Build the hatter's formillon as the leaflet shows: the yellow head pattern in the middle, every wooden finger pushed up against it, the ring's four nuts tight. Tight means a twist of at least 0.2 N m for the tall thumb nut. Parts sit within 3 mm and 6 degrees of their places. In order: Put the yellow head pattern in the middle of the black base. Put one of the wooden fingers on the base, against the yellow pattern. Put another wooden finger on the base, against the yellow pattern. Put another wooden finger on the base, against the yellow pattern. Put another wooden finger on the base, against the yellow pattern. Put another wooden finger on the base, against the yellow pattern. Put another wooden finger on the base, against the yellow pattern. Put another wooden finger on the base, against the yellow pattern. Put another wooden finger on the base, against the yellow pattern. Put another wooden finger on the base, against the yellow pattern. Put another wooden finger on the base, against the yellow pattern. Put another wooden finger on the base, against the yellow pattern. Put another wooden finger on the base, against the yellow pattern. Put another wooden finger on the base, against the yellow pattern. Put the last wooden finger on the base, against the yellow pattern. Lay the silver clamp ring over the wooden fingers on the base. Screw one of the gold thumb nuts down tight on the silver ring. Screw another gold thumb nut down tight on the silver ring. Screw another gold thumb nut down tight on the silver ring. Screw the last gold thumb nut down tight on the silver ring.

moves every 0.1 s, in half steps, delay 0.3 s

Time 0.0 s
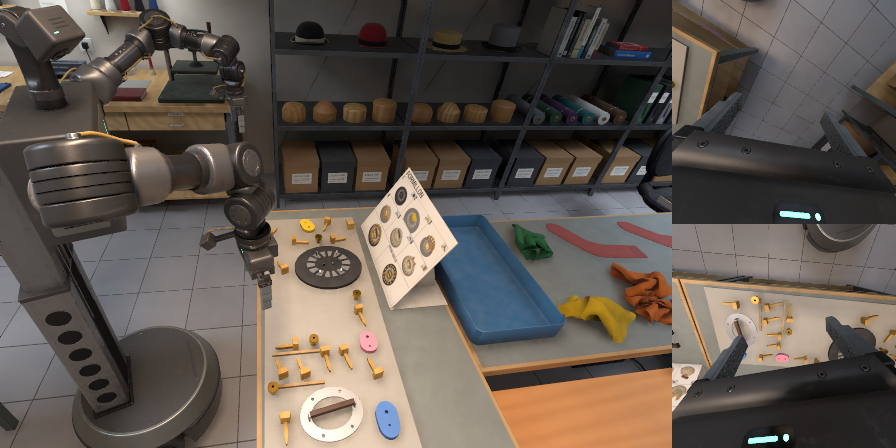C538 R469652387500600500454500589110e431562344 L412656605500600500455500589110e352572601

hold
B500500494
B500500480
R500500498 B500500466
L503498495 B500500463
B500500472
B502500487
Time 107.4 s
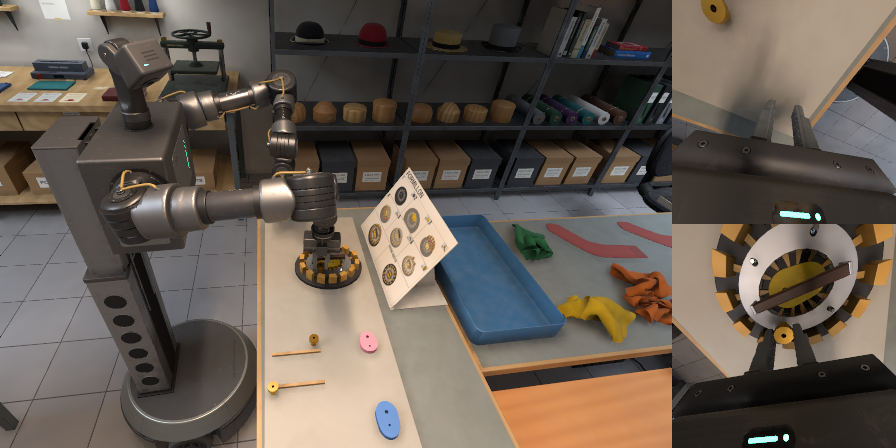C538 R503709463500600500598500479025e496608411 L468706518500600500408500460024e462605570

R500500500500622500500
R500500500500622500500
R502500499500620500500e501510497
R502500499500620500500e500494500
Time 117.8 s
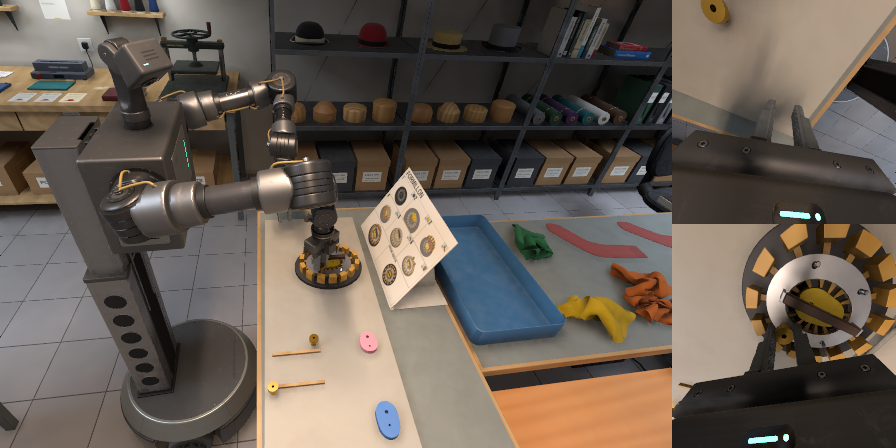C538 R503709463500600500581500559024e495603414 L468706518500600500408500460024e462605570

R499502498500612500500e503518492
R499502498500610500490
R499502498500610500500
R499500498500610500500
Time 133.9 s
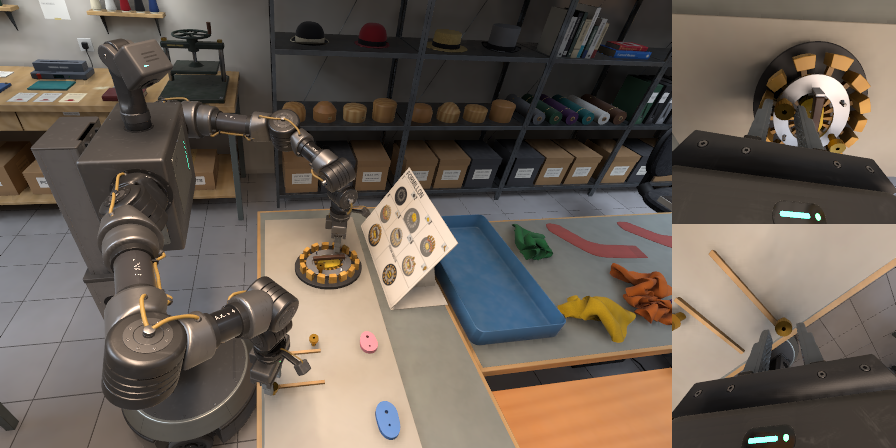C538 R479711365500600500471500404035e444619322 L517709488500600500518500402032e470621523

L498498501500380500500e498500501
Re499502503 L499500503500380500500e498498501
L501502502500378500500e497500499
L498500501501380502500e500502496
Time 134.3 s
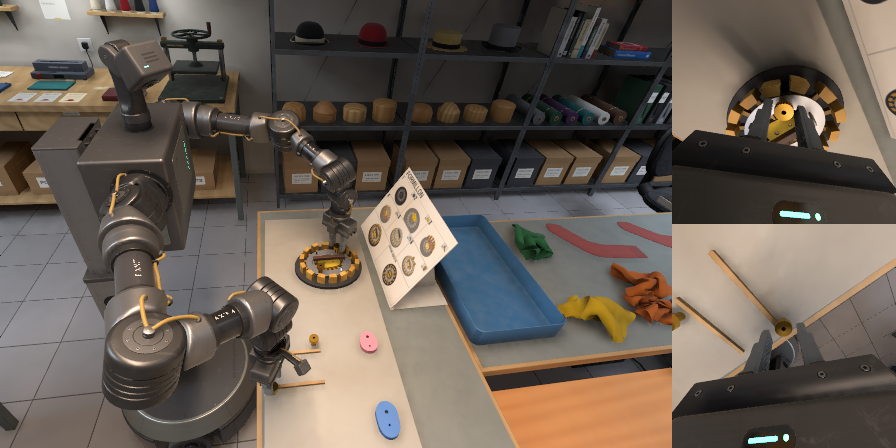C538 R479711365500600500472500404035e444618322 L517708488500600500588500453032e470621523

L499496498500380500500e500496500
L500500500500380500500e499502498
L499500503500380500500e498504501
L500498500500380500500e501500497
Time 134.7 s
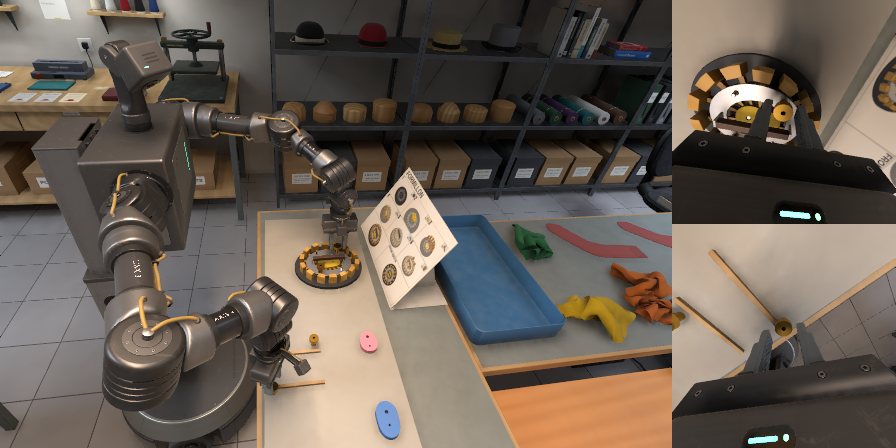C538 R479711365500600500472500404035e443619322 L517708488500600500592500540032e470621523

L500500500500396500487
L500500500500478500500
L498502501500568500500e498482501
L499500503500612500500
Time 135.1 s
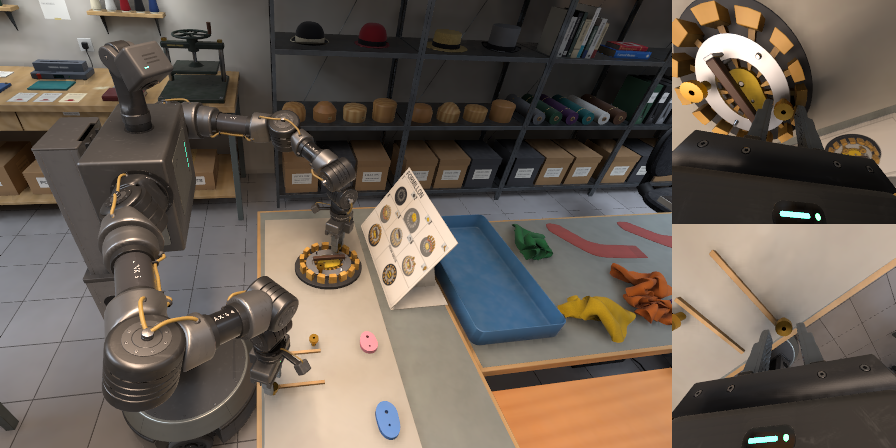C538 R479711365500600500472500404035e443619322 L517708488500600500519500598029e470622523

L499500503500622500500
L499500503500622500492
L501500502500620500500e498482496
Re502492504 L501500502500620500500e499492494
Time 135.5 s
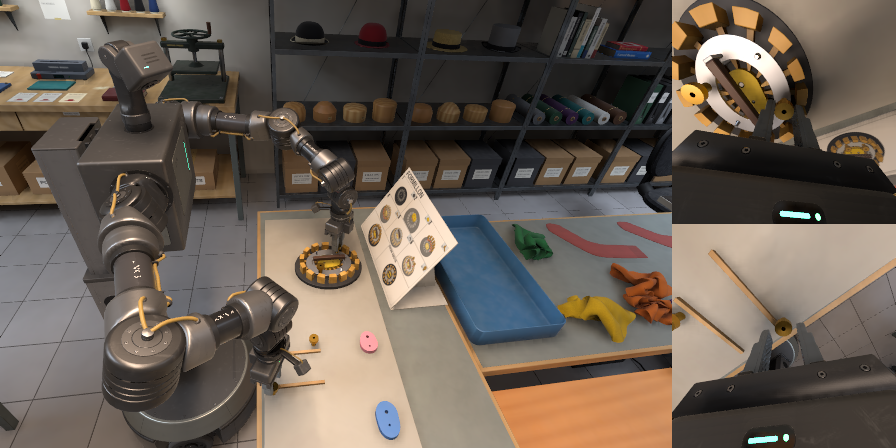C538 R479711365500600500472500404035e443620322 L517709488500600500576500565025e470617523

L501500502500622500500e501498497
Re498500501 L500500500500620500500e502502499
L500500500500620500500e500498500
L500500500500620500500e501498502
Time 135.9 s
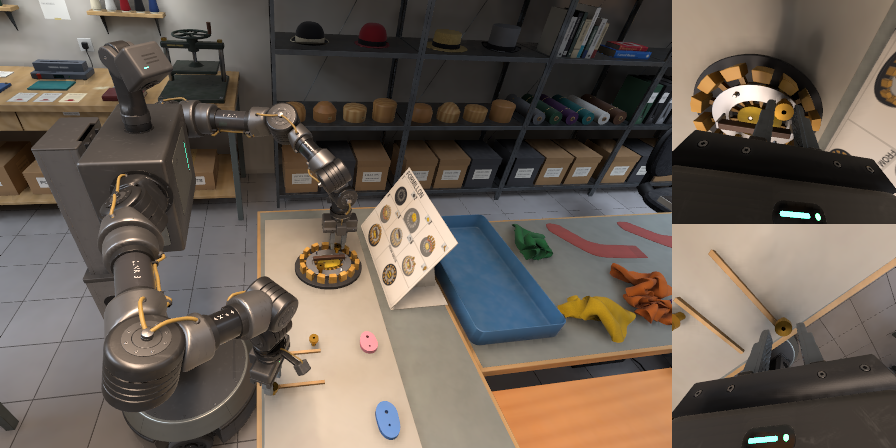C538 R479711365500600500471500404035e444618322 L517709488500600500598500481024e469615522

L500500500500622500500e503500501
L499500503500622500500e501500502
L499500503500622500500e501500502
L499500503500620500500e501500502
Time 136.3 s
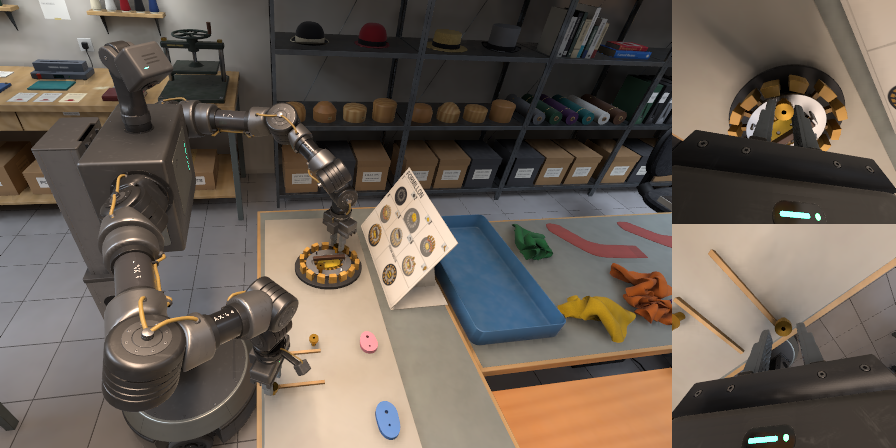C538 R479711365500600500472500404035e443619322 L517709488500600500547500412024e469615522

L499500503500620500500e501500502
L499500503500622500500e501500502
L499500503500620500500e500498500
L499500503500618500500e501500502
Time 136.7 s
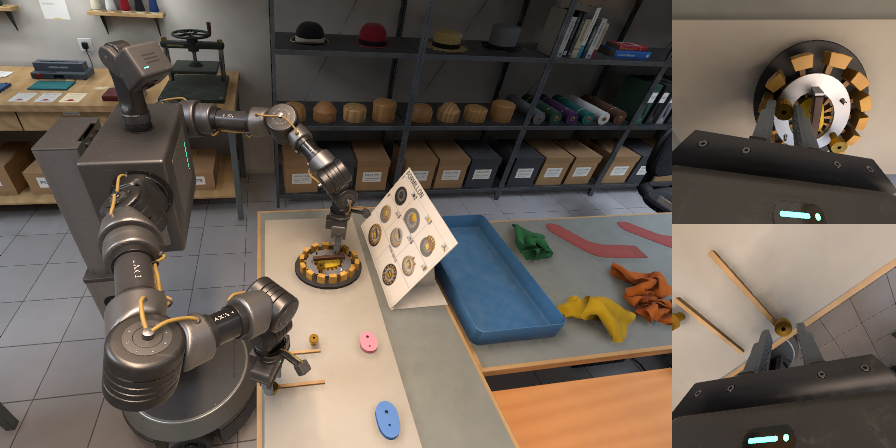C538 R479711365500600500472500404035e443619322 L517709488500600500471500404024e469615521

L499500503500620500500e501500502
L499500503500622500500e500500504
Re496506500 L499500503500622500500e500502500
L501500502500620500500
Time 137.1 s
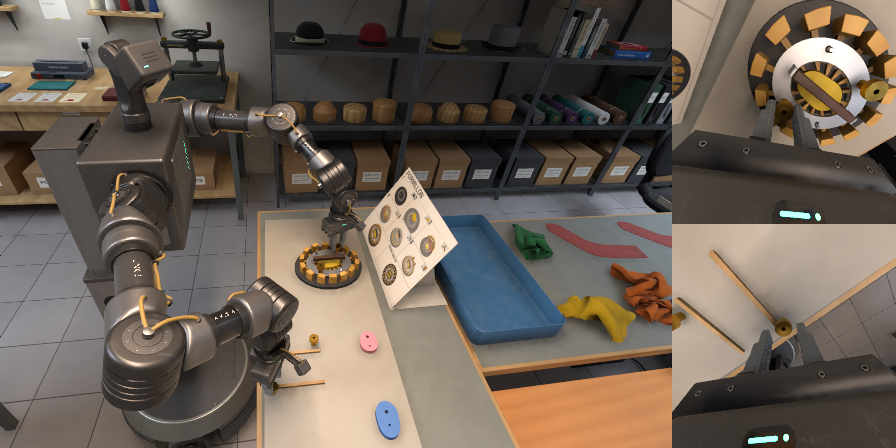C538 R479711365500600500471500404035e444619322 L517709488500600500407500463024e469615522

L501500502500612500500
L501500502500570500500
L501500502500526500500
hold
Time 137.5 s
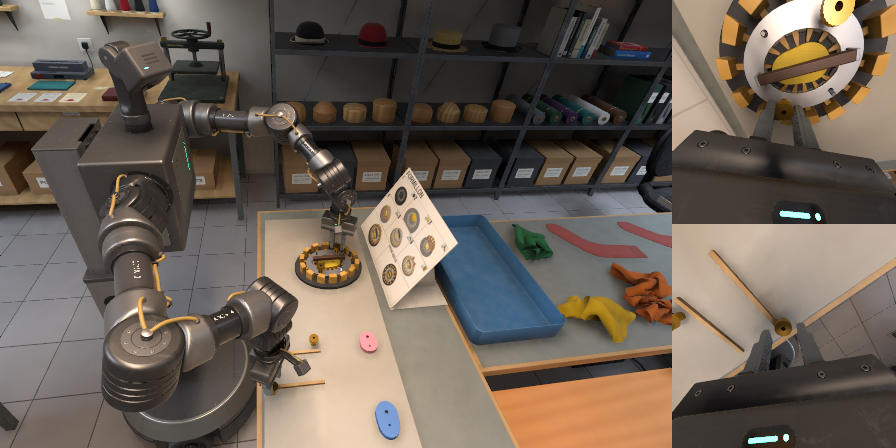C538 R479711365500600500472500404035e443619322 L517709488500600500418500557024e469613521

hold
L501500502500450500510
L501500502500400500508
L501500502500382500500
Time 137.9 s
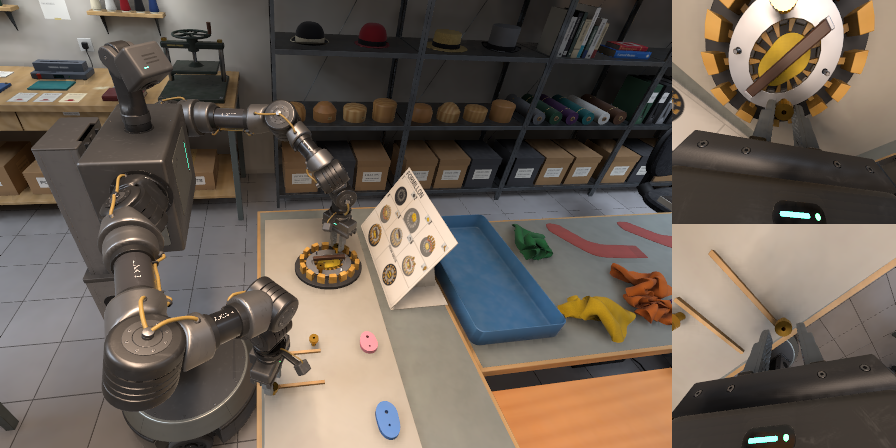C538 R479711365500600500472500404035e443620322 L517709488500600500425500567024e469612521

L498500501500380500500
L498500501500380500500
L500500500500380500500
L500502500500380500500
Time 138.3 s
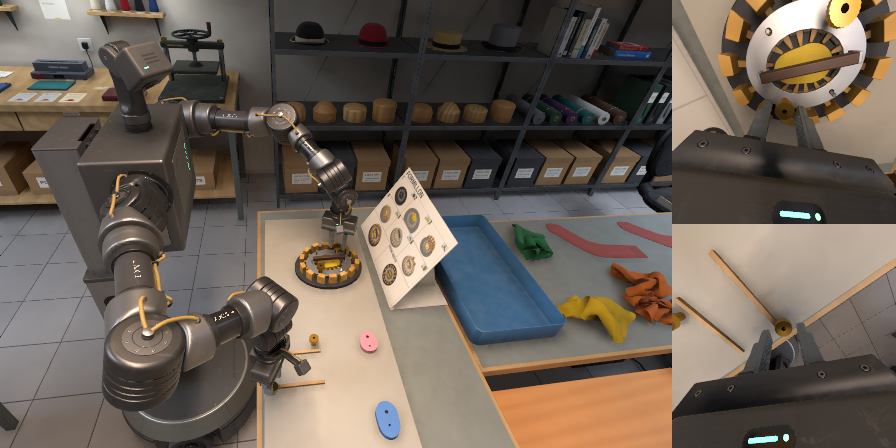C538 R479711365500600500472500404035e443619322 L517709488500600500400500492032e469617523

L500500500500380500500e499508498
L498500501500380500500e499496498
Re500500500 L499498498500380500500e498496496
L497502499500380500500e500498500
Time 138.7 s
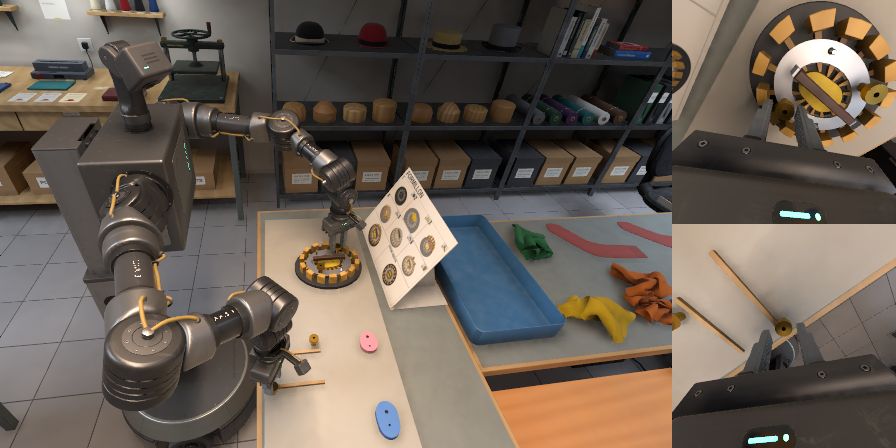C538 R479711365500600500471500404035e443619322 L517709488500600500444500417032e470622523

L500500500500378500500e501500502
L503496501500380500500e500498500
L498500501500380500500e500500500
L498500501500378500500e500498500
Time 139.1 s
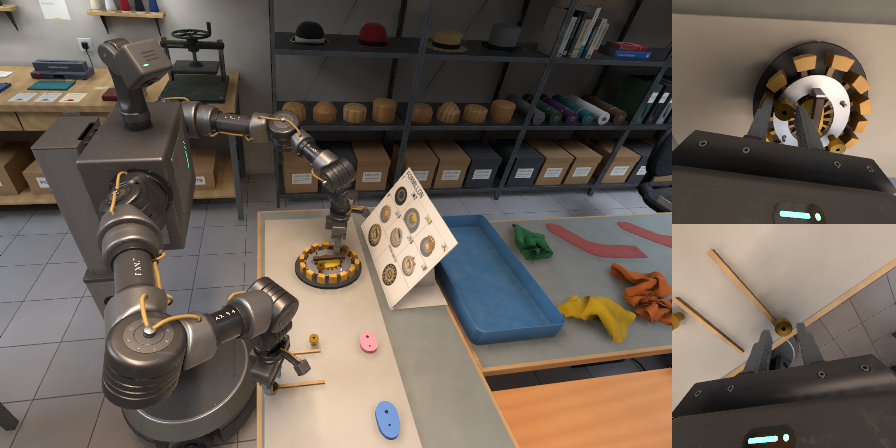C538 R479711365500600500472500404035e443619322 L517709488500600500519500402032e470621523

L498500501500378500500e498502501
L500500500500380500500e502502499
L500500500500380500500e497500499
L500498500500380500500e499500498
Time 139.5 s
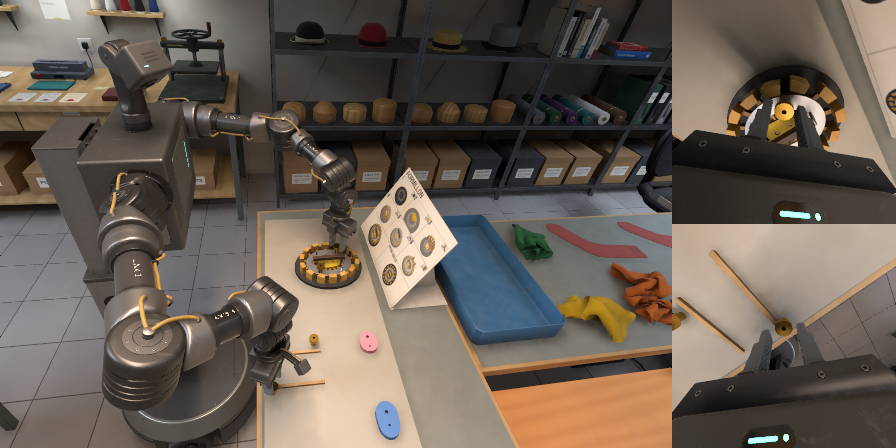C538 R479711365500600500472500404035e443619322 L517709488500600500588500453032e470621523

L498500501500378500500e500500500
L501500502500378500500e501496497
L501500502500380500500e499498498
L500500500500380500500e501500497
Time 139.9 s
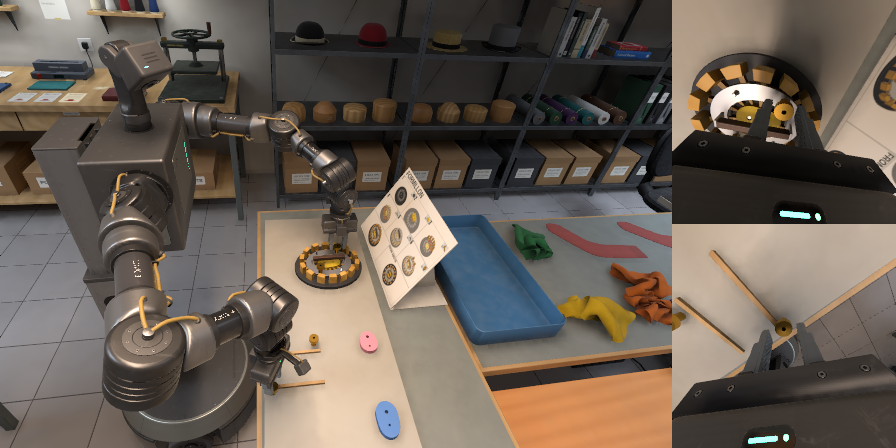C538 R479711365500600500472500404035e443620322 L517709488500600500592500540032e470621523

L500498500500396500487e502500499
L500498500498478501500
L498500501498568501500
L499500503500612500500
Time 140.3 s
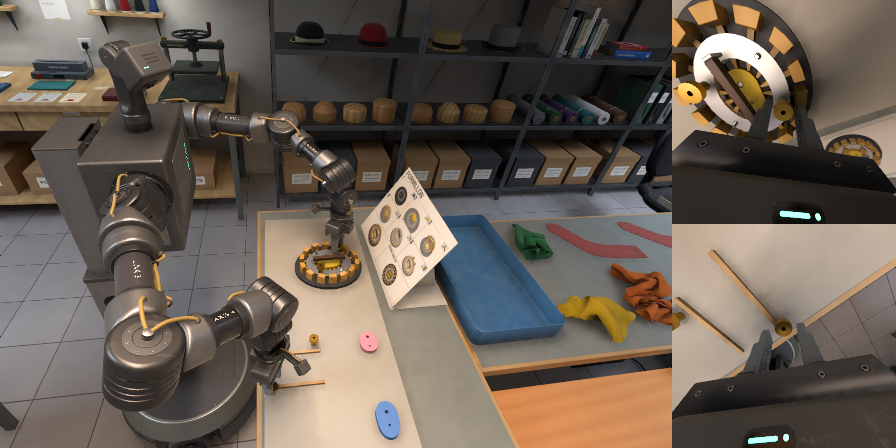C538 R479711365500600500472500404035e443620322 L517709488500600500527500596032e470621522

L499500503500622500500e498468495
L499500503500620500492e498476496
L499500503500620500500e499490498
L499500503500622500500e500498500
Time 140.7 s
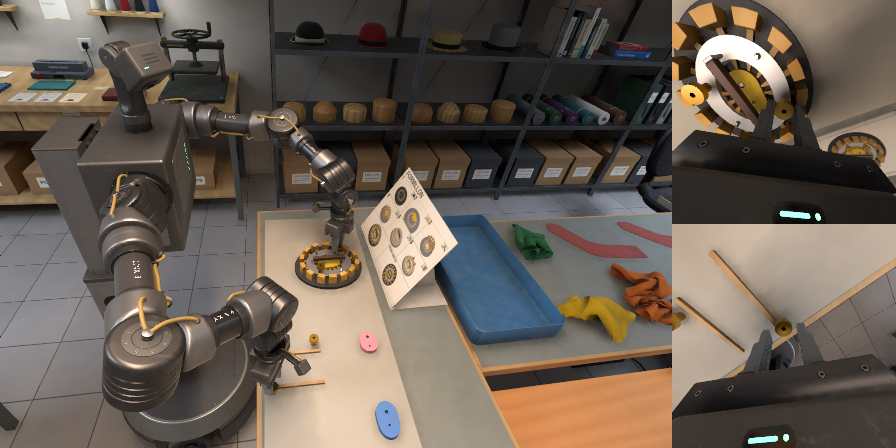C538 R479711365500600500472500404035e443620322 L517709488500600500568500573025e469617522

L499500503500622500500e501498502
L499500503500620500500e501500502
L501500502502620499500e502502499
L501500502499620498500e501498502
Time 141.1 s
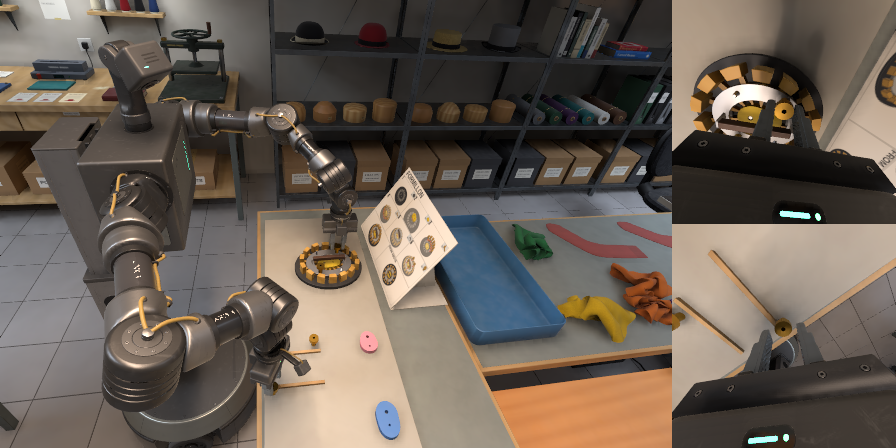C538 R479711365500600500472500404035e443620322 L517709488500600499600500492025e469615522

L501500502499622498500e500500504
Re503498501 L501500502500622500500e500500500
L501500502500620500500e501500502
L501500502500618500500e503500501
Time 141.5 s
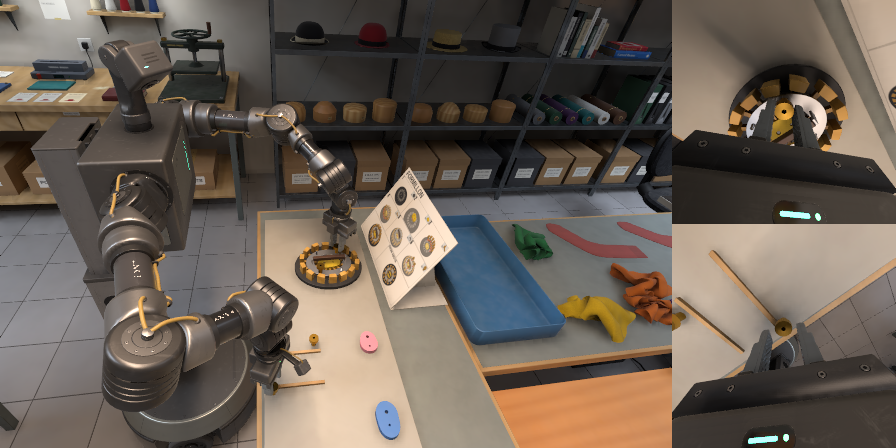C538 R479711365500600500472500404035e443620322 L517709488500600500556500417025e469615522

L501500502500620500500e503500501
L501500502500620500500e501498502
L501500502500620500500e501500502
L501500502500620500500e501502502
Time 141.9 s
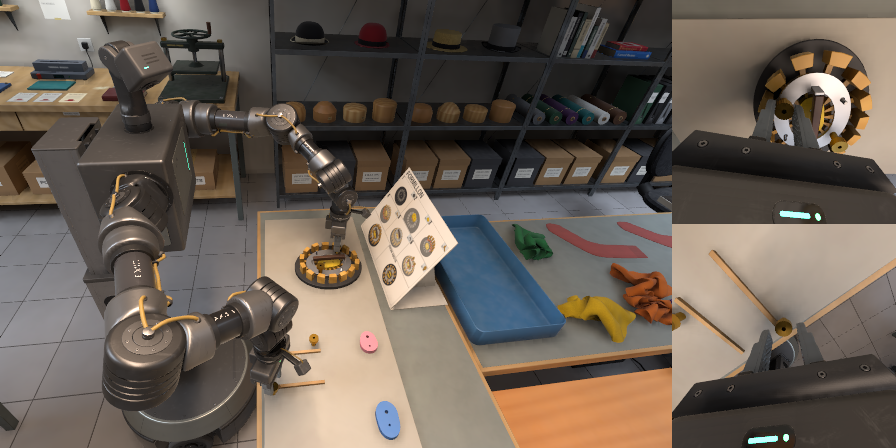C538 R479711365500600500472500404035e444618322 L517709488500600500470500404025e469615522

L501500502500620500500e502498504
L500500500500620500500e501496502
L500500500500620500500e500500500
L500500500500620500500
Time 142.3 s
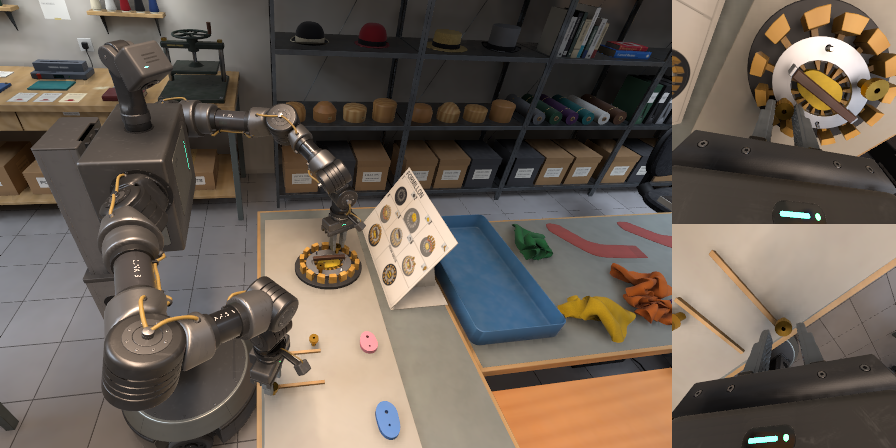C538 R479711365500600500472500404035e443619322 L517709488500600500407500464025e469615522

L500500500500614500500e498486496
L500500500500570500500
L498500501500526500500
hold
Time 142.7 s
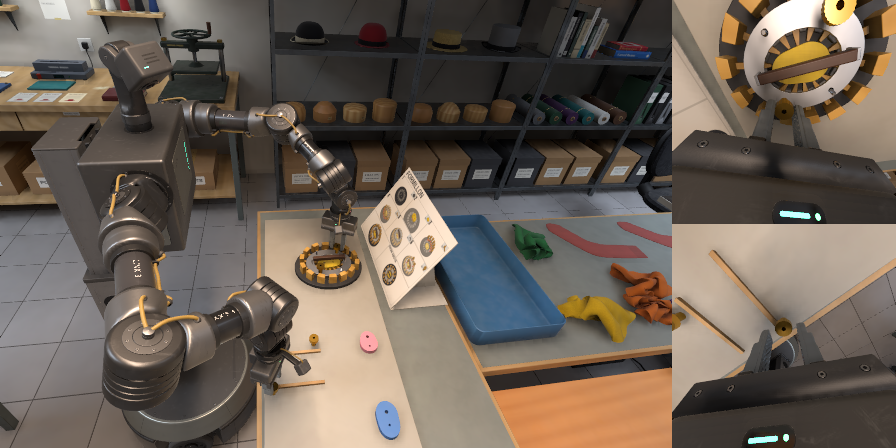C538 R479711365500600500472500404035e443619322 L517709488500600500413500550025e469614521

hold
L500500500500450500510
L500500500500400500507
L500500500500382500500
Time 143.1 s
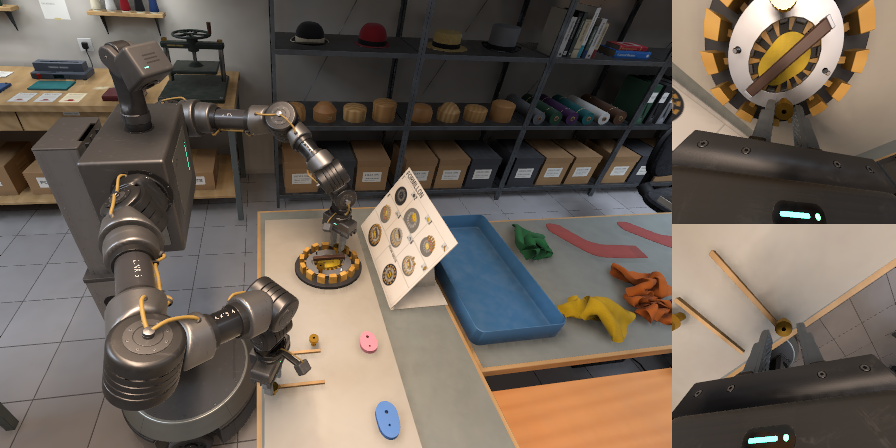C538 R479711365500600500472500404035e443619322 L517709488500600500426500567025e469613521

L498500501500380500500
L500500500500380500500
L501500502500378500500
L501500502500378500500e503510501
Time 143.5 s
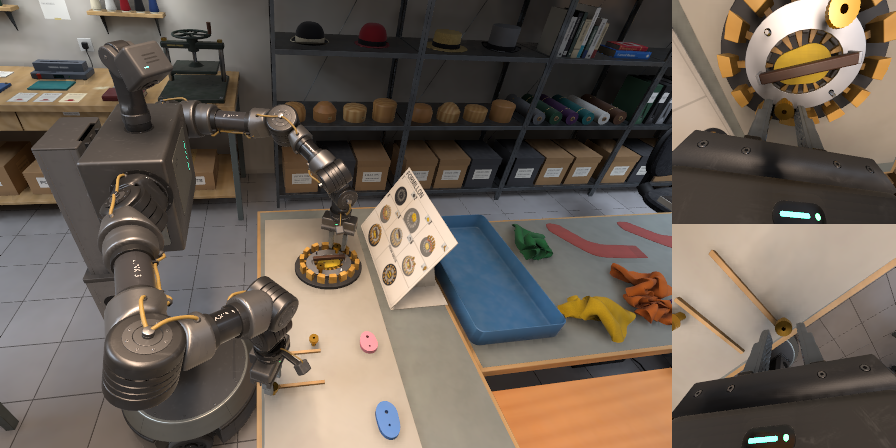C538 R479711365500600500472500404035e443619322 L517709488500600500400500493032e470619522

L498500501500380500500e499502503
L498500501500382500500e502498504
L498500501500380500500e499500503
L500498500500380500500e498500501
